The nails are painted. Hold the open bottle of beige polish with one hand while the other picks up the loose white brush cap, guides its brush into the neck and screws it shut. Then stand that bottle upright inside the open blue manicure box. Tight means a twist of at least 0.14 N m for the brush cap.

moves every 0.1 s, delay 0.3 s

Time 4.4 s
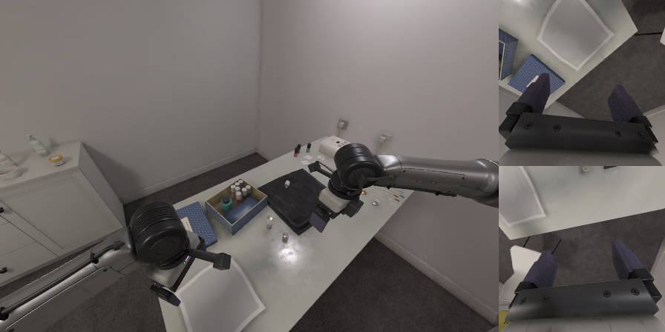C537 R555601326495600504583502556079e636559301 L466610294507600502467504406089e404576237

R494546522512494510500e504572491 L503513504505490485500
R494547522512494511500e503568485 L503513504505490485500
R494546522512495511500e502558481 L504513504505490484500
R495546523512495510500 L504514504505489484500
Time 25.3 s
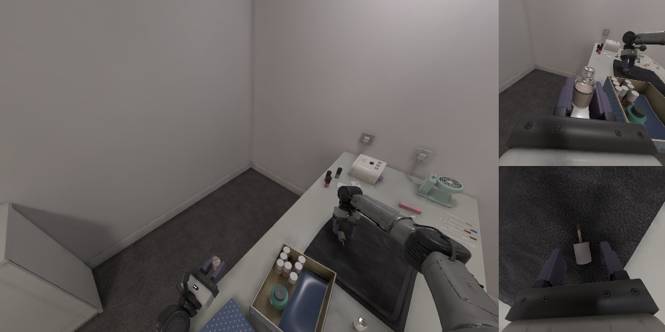C537 R606683359491586451402500518053e618617305 L476649315554500584584500446026e421653200

R500506500
hold
hold
R500500501501500499497
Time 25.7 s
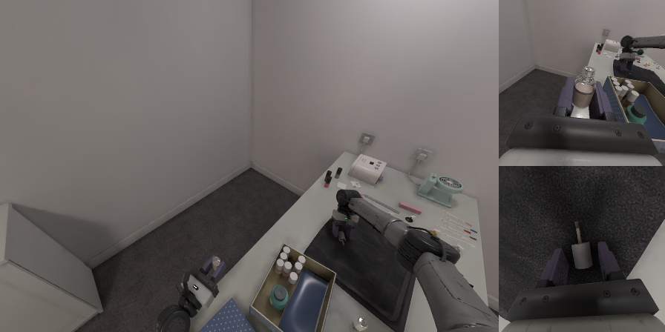C537 R606688359491586450402500518050e616619306 L476649315554500584584500446026e421653200

hold
R500500500500500500497
hold
R500500500500500500497
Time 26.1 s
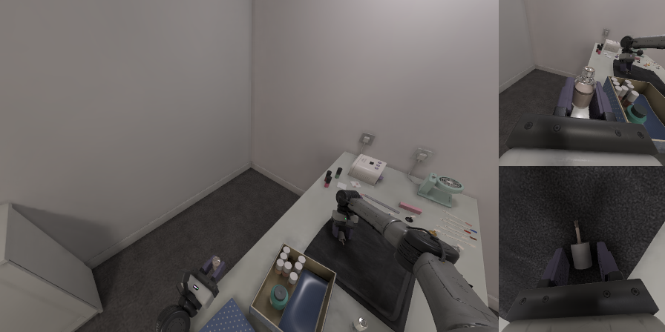C537 R606688359492587451402500518047e616619305 L476649315554500584584500446026e421653200

hold
R500500500500500500497
hold
R500500500500500500497
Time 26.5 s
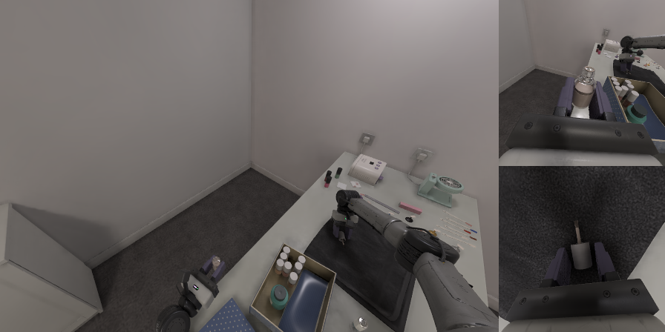C537 R606688359491587451402500518041e616619305 L476649315554500584584500446026e421653200

hold
R500500500500500500497
hold
R500500500500500500497
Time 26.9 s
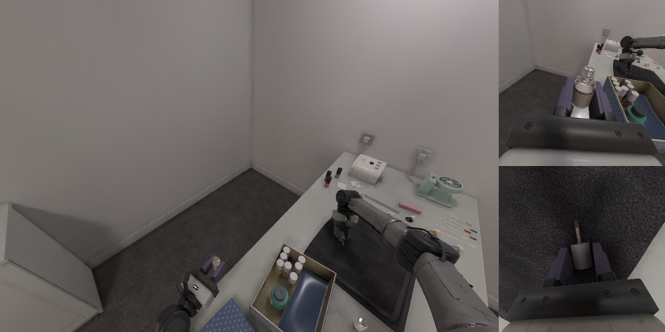C537 R606688359491587451402500518035e616619305 L476649315554500584584500446026e421653200

hold
R500499500500500500497
hold
R501500500500500500497
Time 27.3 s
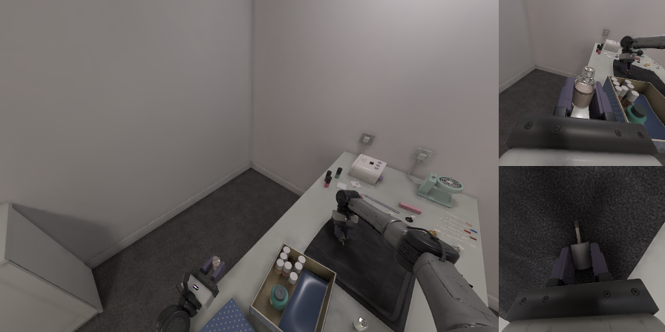C537 R606688359491587451402500518029e616619305 L476649315554500584584500446026e421653200

hold
hold
hold
R499496500
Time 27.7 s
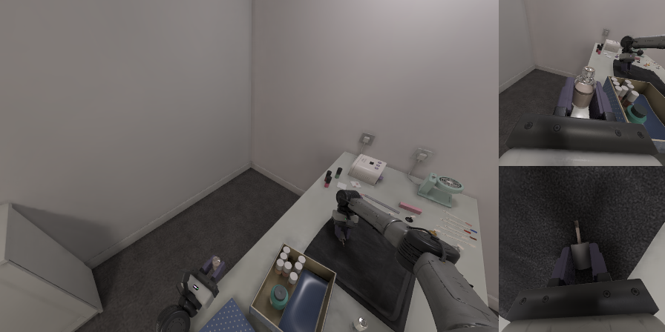C537 R606688359491587451402500518027e616619305 L476649315554500584584500446026e421653200

R499491500
R499483500500499500500
R497476499501499501500e513491496
R492468497503498502500
R486463494505496504500
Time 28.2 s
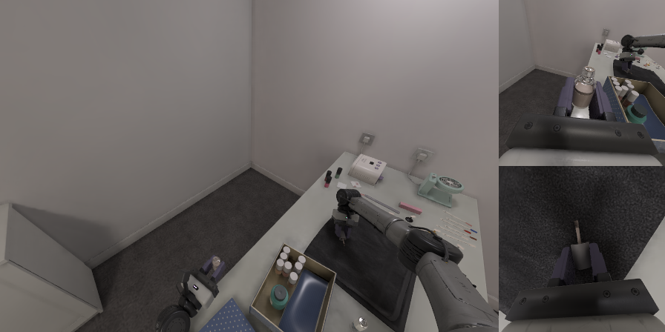C537 R606684359492587451401500517027e618617305 L476649315554500584584500446026e421653200

R480459492507494505500
R474457490508492507500
R470458489509491508500
R468460488509491508500
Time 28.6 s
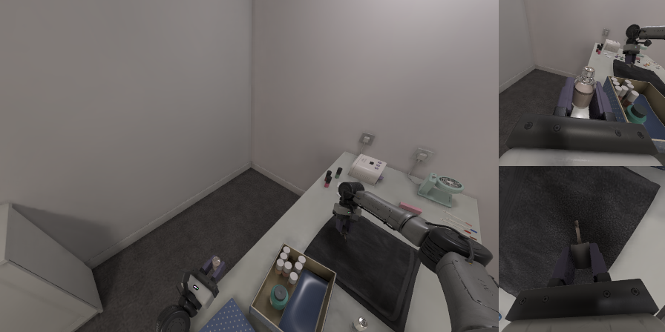C537 R600669357490590457401495511027e628608301 L476649315554500584584500446026e421653200

R466466488510491508500
R465472487511490509500
R462480486512489510500
R460485486512488510500
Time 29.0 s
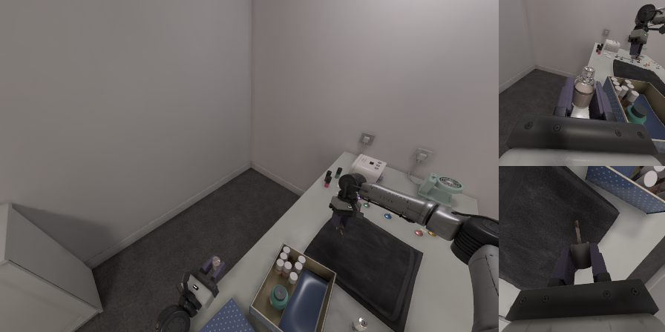C537 R587653352486594468401484497027e635591299 L476649315554500584584500446026e421653200

R459488485512488510500
R459488485512489510500
R459488485513489511500
R459488486513488511500
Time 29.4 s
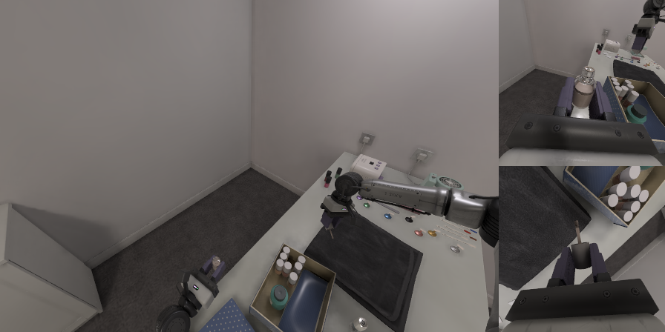C537 R571646346478596482406474476027e636575300 L476649315554500584584500446026e421653200

R459488486513488510500
R459489485513489510500
R459488485513489510500e498543499
R458487485513488510500e494547501
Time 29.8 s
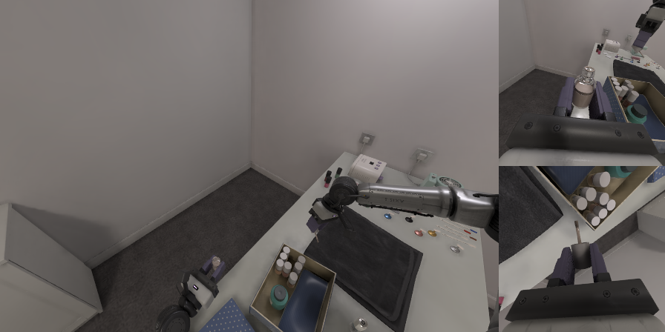C537 R554641340466594495417467455027e636576299 L476649315554500584584500446026e421653200

R458487485513488510500e489547503
R459488485512488510500e484543505
R459488484512488510500
R459487484513489510500
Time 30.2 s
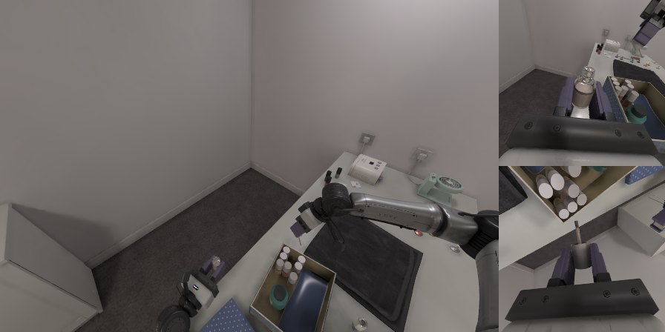C537 R536635333453588506431467436027e634595300 L476649315554500584584500446026e421653200

R459487484513489510500
R459488484513488509500
R460488484513488509500
R460487484512489510500
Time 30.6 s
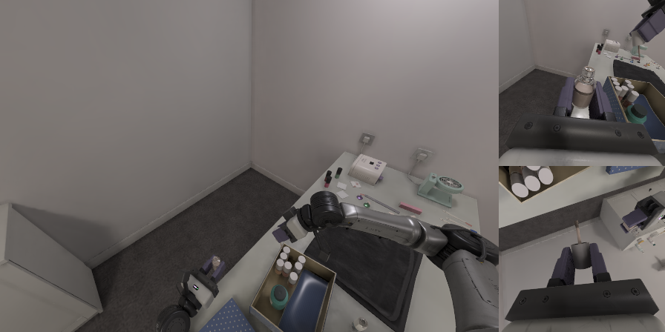C537 R519630326440579512447472420027e625611303 L476649315554500584584500446026e421653200

R460487484512489510500
R460487483513488510500
R460487483513488509500
R460487484512489509500e462523505
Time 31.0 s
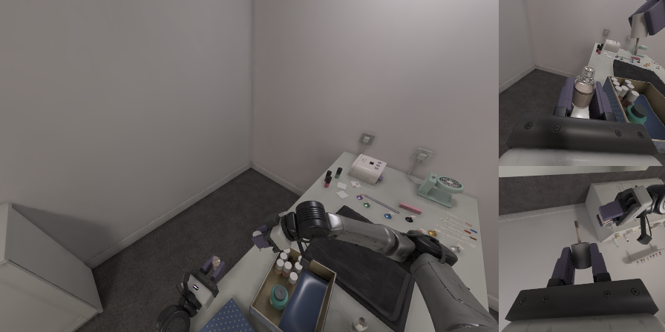C537 R502625320427567514465482408027e612623306 L476649315554500584584500446026e421653200

R461491487510491508500
R463496490508493507500e468511505
R469502494505495504500e477500508
R477507499503497502500e485496508
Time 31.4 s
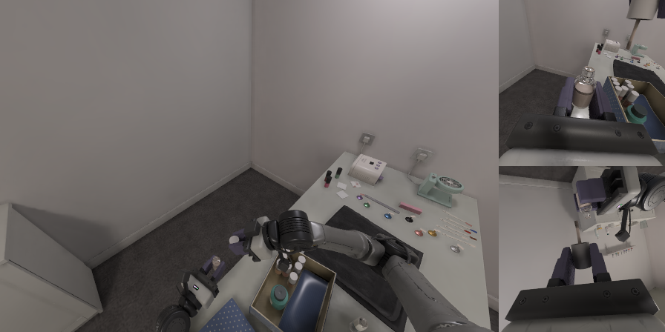C537 R485620313417555513482495402027e596632309 L476649315554500584584500446026e421653200

R486510500e493496506
R493510500e499497503
R498507501e502498501
R499505501e502500500
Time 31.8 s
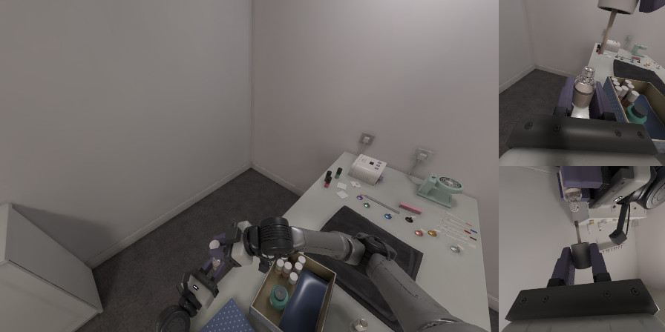C537 R474622312415551511487500401027e588632312 L476649315554500584584500446026e421653200

hold
R500501500
hold
hold
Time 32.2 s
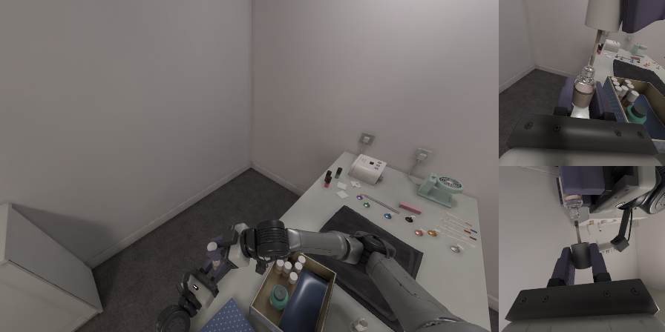C537 R474624312415551511487500401027e589631312 L476649315554500584584500446026e421652200

R500501500
R500503500
R500505500
R500505500
R500503500
hold
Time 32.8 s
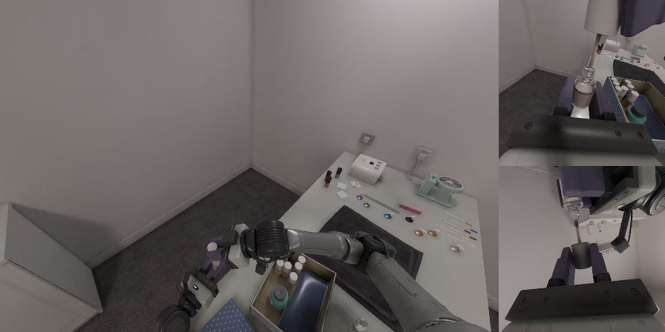C537 R474625312415551511487500401027e589631312 L476649315554500584584500446026e421652200

hold
R500503500
R500506500e504496501
R500511500e506493503
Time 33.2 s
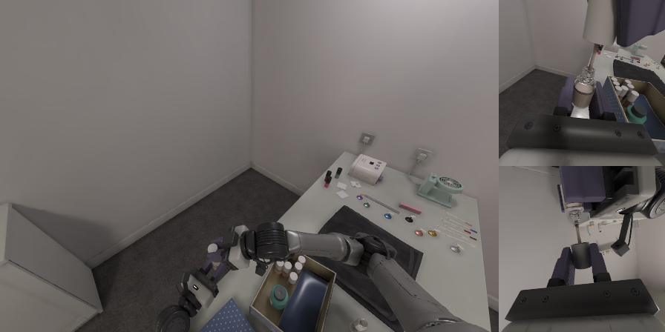C537 R474626312415551511487500401027e589632311 L476649315554500584584500446026e421652200

R500514500e506496501
R501516500
R500515500
R500512500
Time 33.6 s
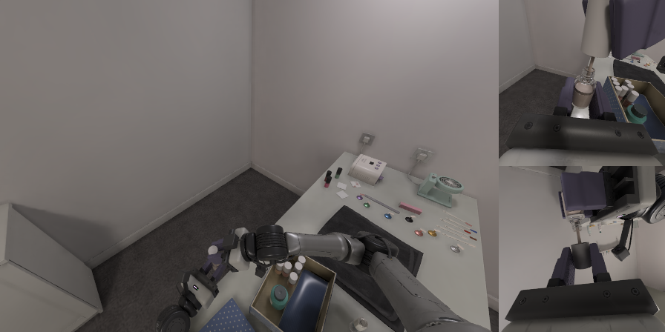C537 R474630312415551511487500401027e591630312 L476649315554500584584500446026e421653200

R500509500
R500506500
R500504500
hold
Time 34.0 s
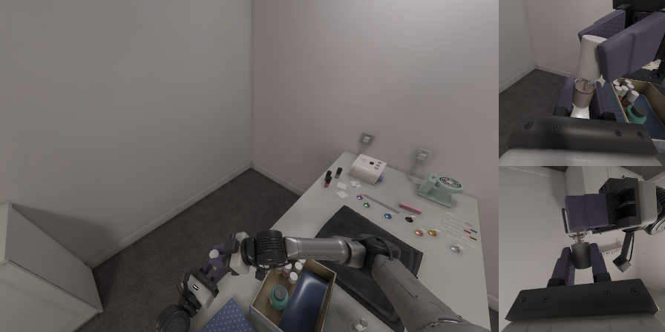C537 R474636312415551511487500401027e592632310 L476649315554500584584500446026e421652200

hold
hold
R500501500500500500517
hold
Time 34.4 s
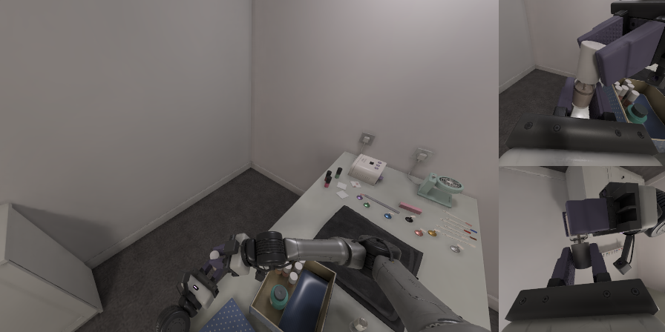C537 R474636312415551511487500401027e593632310 L476649315554500584584501446026e421653200

hold
hold
hold
hold
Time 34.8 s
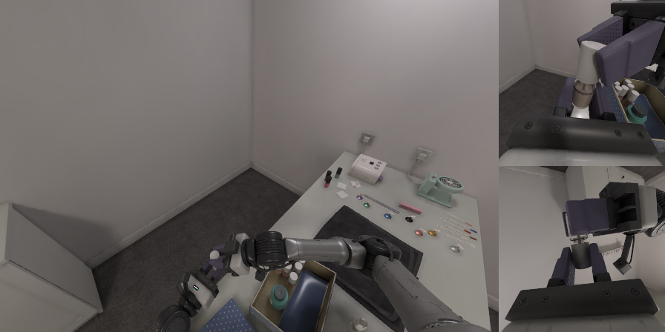C537 R474636312415551511487500401027e593632310 L476649315554500584584501446026e421652200

hold
hold
R500500500500500499500
R500500500500500497500
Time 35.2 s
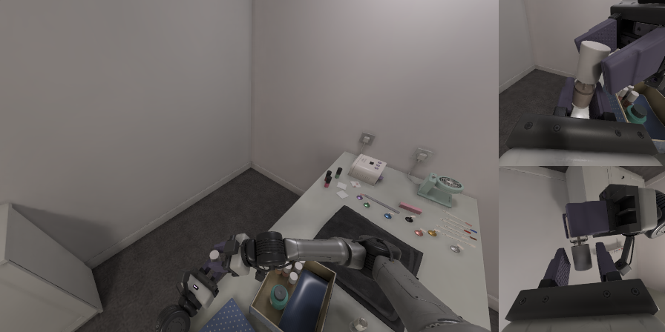C537 R474637312415551511487500401044e593632310 L476649315554500584584500446026e421652200

R499500500499500494500
R499500500499500491500
R499501501499500487500
R499501501498500484500
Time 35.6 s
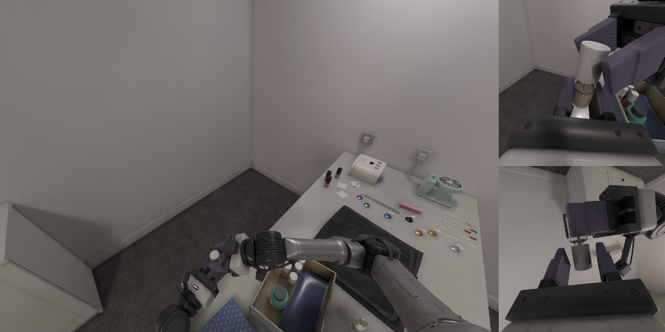C537 R474637312417555511487500401044e591631311 L476649315554500584584500446026e421652200

R499500500497500483500
R500500500498500482500
R500500500498500482500
R500500500498500482500
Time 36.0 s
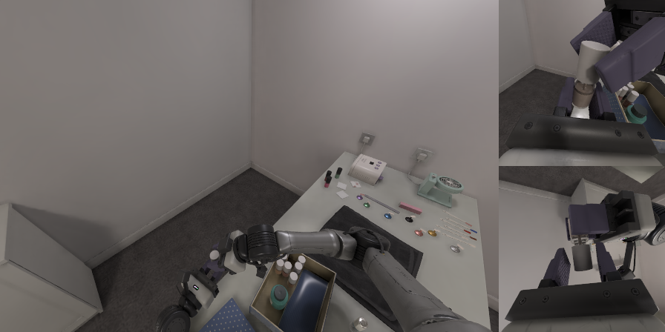C537 R473637312430571509487500401044e583627316 L476649315554500584584500446026e421652200

R500500500498500482500
R500501500498500482500
R500501500497500482500
R500501500497500482500
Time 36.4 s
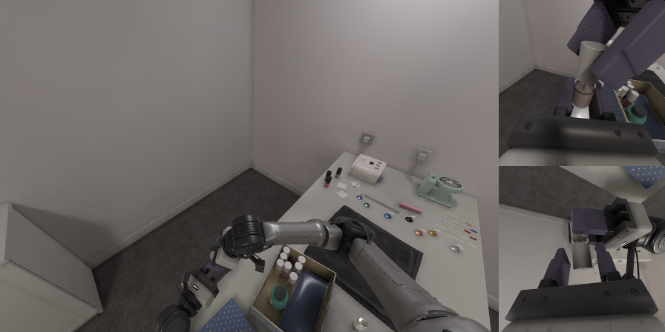C537 R473637312451587507487500401044e573622321 L476649315554500584584500446026e421652200

R500501500498500483500e476483508
R501501500498500483500e478477509
R501501500498500483500e479474509
R500500500498500485500e481475508
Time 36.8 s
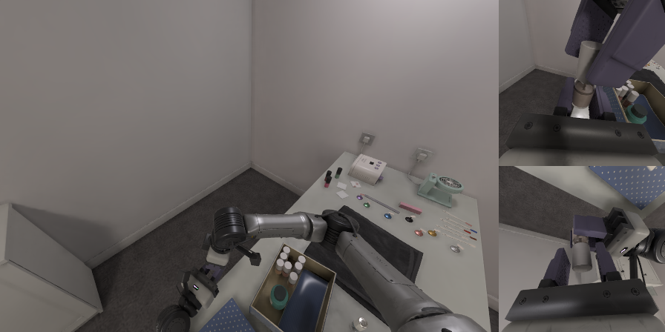C537 R473638312475597503487500401044e562616324 L476649315554500584584500446026e421653200

R500500500499500489500e486479506
R501500500499500493500
R501500500499500496500e495491502
R500500500500500498500
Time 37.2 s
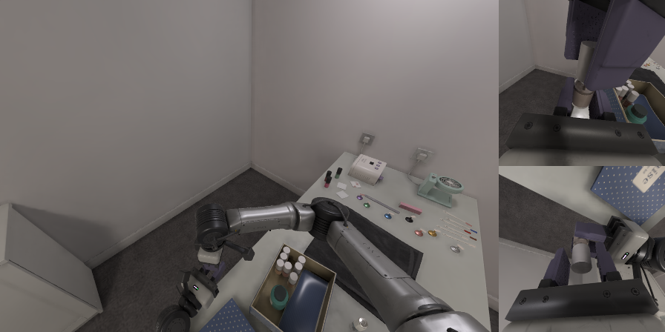C537 R474638312496600501487500401044e554607327 L476649315554500584584500446026e421653200

hold
R500500500500500500500
hold
R500500500500500500497
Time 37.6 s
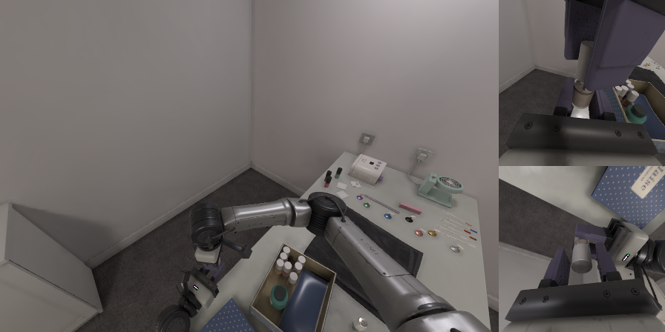C537 R474638312500600500487500401044e553604328 L476649315554500584584500446026e421652200

R500500500
hold
hold
R500500500500500500497
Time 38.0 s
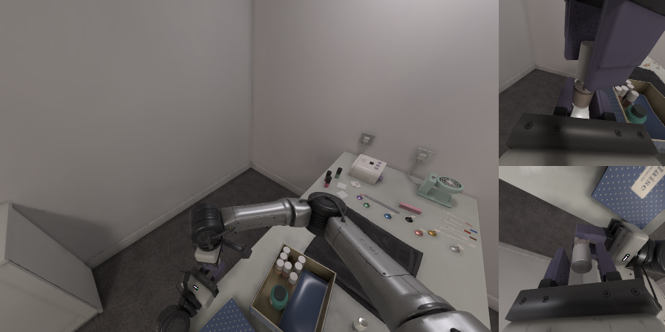C537 R474638312500600500487500401044e553604328 L476649315554500584584500446026e421652200

R500500500500500500497
hold
R500500500500500500497
hold
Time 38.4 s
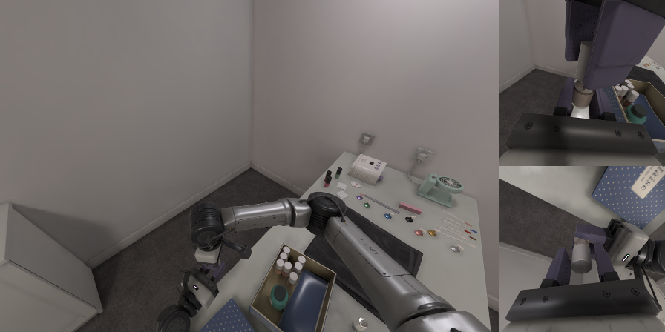C537 R474638312500600500487500401038e553604328 L476649315554500584584500446026e421652200

R500500500500500500497
hold
R500500500500500500497
hold
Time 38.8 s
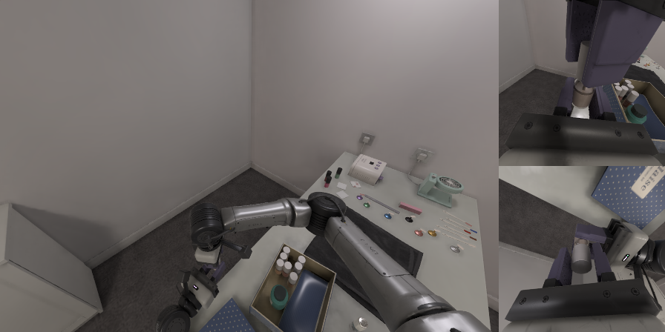C537 R474638312500600500487500401032e553604328 L476649315554500584584500446026e421652200

R500500500500500500497
hold
R500500500500500500497
hold
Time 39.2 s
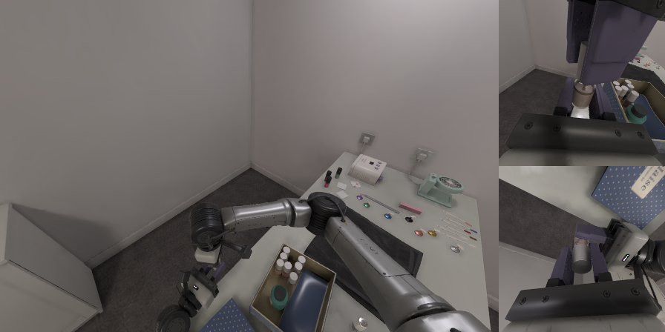C537 R474638312500600500487500401027e553604328 L476649315554500584584500446026e421652200

hold
R500500500500509500500e500493502
R500500500500524500500e501490503
R500500500500540500500
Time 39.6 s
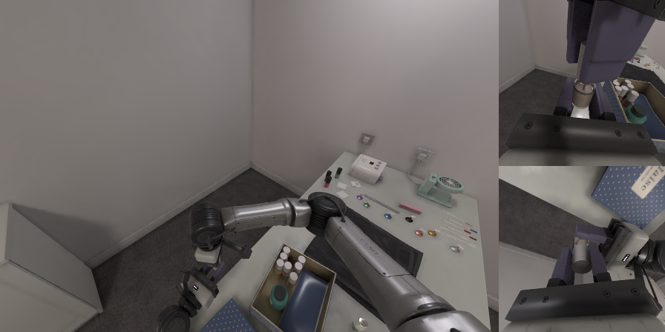C537 R474638312500600500487500401027e553604328 L476649315554500584584500446026e421652200

R500500500500550500500
R500501500500555500500
R500501500500557500500
R500501500500557500500e501498501
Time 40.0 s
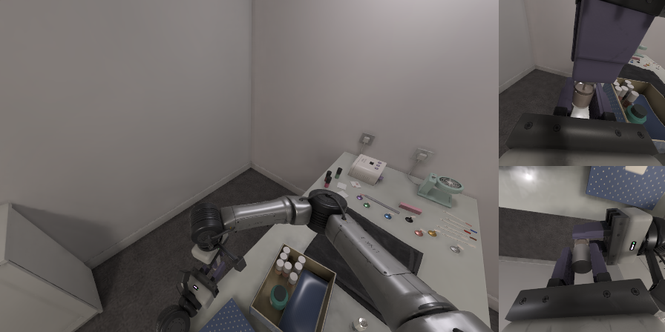C537 R474638312500600500440500420027e553603328 L476649315554500584584500446026e421653200

R500501500500557500500
R500500500500558500500
R500501500500558500500
R500501499500557500500e500495501
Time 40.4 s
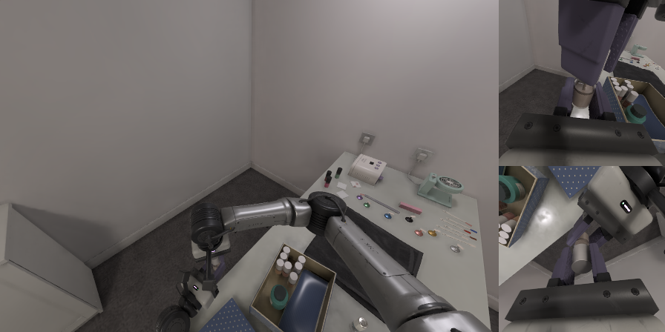C537 R474638312500600500401500490027e553603328 L476649315554499584584500446026e421653200

R500501500500557500500
R500500501500557500500
R500501500500557499500e498507498
R500501499500558499500e499494502
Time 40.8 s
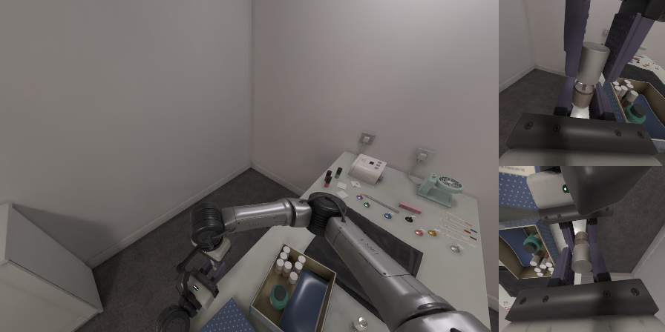C537 R474638312499600500426499567027e553603328 L476649315554500584584500446026e421652200

R500501500500557500500
R500500501500557500500
R500501500499558500500
R500501499499557500500e500497501
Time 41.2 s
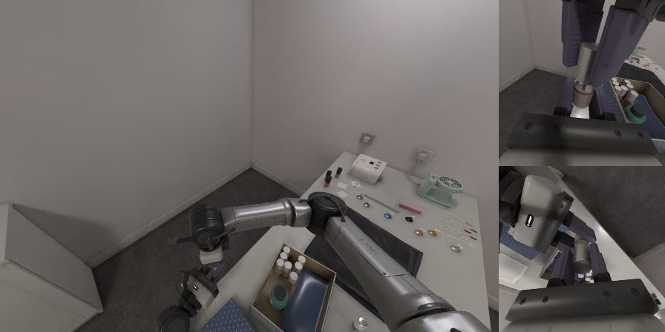C537 R474638312500600501499499600027e553603328 L476649315554500584584500446026e421652200

R500501499499557500500
R500500500500557500500
R500501500499558500500e499502499
R500501499499558500500e501493502
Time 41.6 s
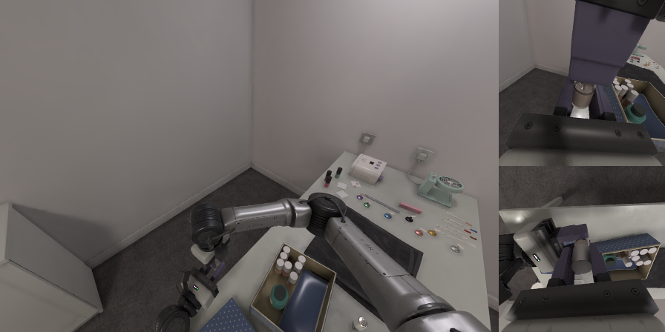C537 R474638312500600501574500568027e553604328 L476649315554500584584500446026e421652200

R500501500499557500500
R501500500500557500500
R500501499499557500500
R500501499499554500500
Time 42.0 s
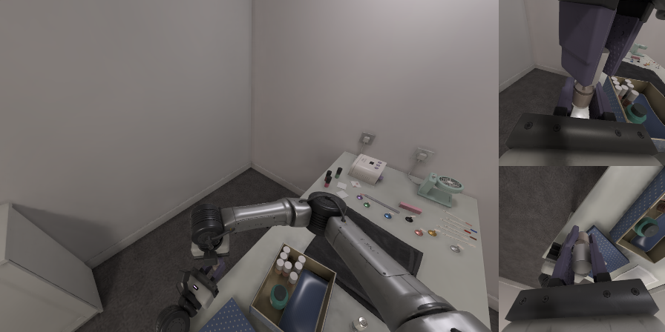C537 R474639312500600501600500491027e553604328 L476649315554500584584500446026e421652200

R500501500499547500500
R500500500500534500500
R500501500500516500500
hold
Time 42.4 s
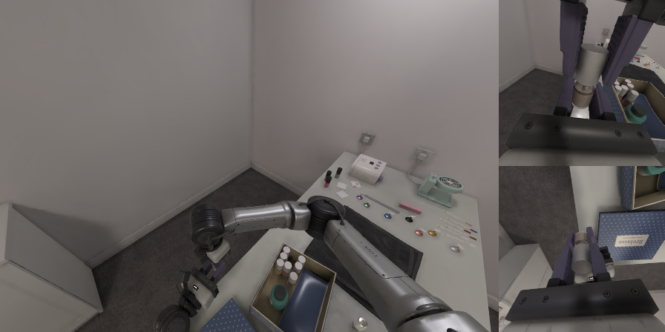C537 R474639312500600500565500424027e553608327 L476649315554500584584500446026e421652200

hold
hold
R500500500500500500510
hold
